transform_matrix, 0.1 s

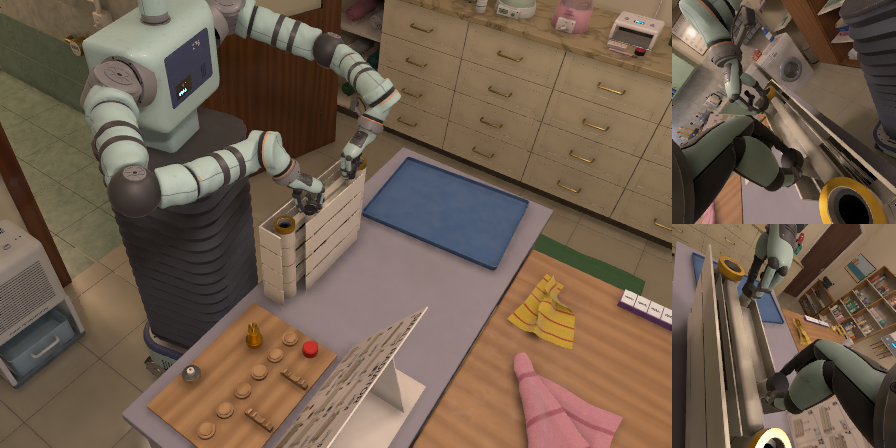R 453 -153 1098, -2 -1 -100, 92 39 -2, 11, tips 12 23 104, 12 57 106, 6 36 55. L 497 13 1098, 0 0 -100, 25 97 0, 12, tips 13 -23 104, 12 -57 106, 5 -37 55. Base. Camera 821 -1034 1968, -23 68 -69, 93 36 4
right matrix: -0.391 0.920 -0.015 0.453 0.920 0.391 -0.006 -0.153 0.001 -0.017 -1.000 1.098; gripper: 0.011; thumb: 0.012 0.023 0.104; index: 0.012 0.057 0.106; middle: 0.006 0.036 0.055
left matrix: -0.968 0.249 0.003 0.497 0.249 0.968 0.003 0.013 -0.002 0.004 -1.000 1.098; gripper: 0.012; thumb: 0.013 -0.023 0.104; index: 0.012 -0.057 0.106; middle: 0.005 -0.037 0.055
base: 0.000 0.000 0.000

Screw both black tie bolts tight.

right matrix: 0.060 0.998 -0.006 0.453 0.998 -0.060 -0.001 -0.153 -0.002 -0.006 -1.000 1.098; gripper: 0.000; thumb: 0.014 0.032 0.102; index: 0.014 0.044 0.102; middle: 0.006 0.036 0.054
left matrix: -0.761 0.649 0.003 0.496 0.649 0.761 0.002 0.013 -0.001 0.004 -1.000 1.099; gripper: 0.000; thumb: 0.013 -0.030 0.102; index: 0.014 -0.044 0.102; middle: 0.005 -0.037 0.054
